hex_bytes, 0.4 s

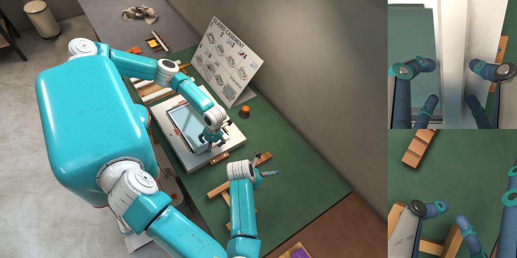R 244 848 290, 45 88 15, 28 2 -96, 16, tips 0 -14 123, 90 0 114, 0 15 123, -95 0 110. L 85 906 491, 1 100 0, 97 -1 -24, 60, tips 0 37 123, 36 0 123, 0 -36 123, -37 0 124. Base. Camera 967, 0 85 53, 100 -1 0

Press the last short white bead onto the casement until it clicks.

800800800800800800E0F8008008008008008008008008008008008009955E25EE6FA86F804893800800800800800800800800800800800800800800800
